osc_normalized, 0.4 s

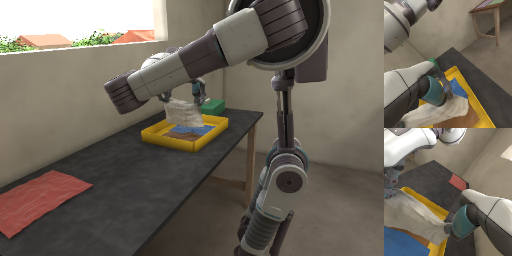R 555 -408 213, 0 1 -100, 24 97 0, 0, tips 18 44 152, 26 61 154, 6 69 152. L 365 -362 212, 0 0 -100, 24 97 0, 0, tips 26 -57 151, 30 -77 153, 5 -61 155. Base. Camera -4 922 565, 28 -90 -35, -96 -29 -3

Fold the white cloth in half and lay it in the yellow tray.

[0.000, 0.000, 0.000, 0.000, 0.000, 0.000, 1.00, 0.000, 0.000, 0.000, 0.000, 0.000, 0.000, 0.000, 0.000, 0.000, 0.000, 0.000, 0.000, 0.000, 0.000, 0.000, 1.00, 0.000, 0.000, 0.000, 0.000, 0.000, 0.000, 0.000, 0.000, 0.000, 0.000, 0.000, 0.000]
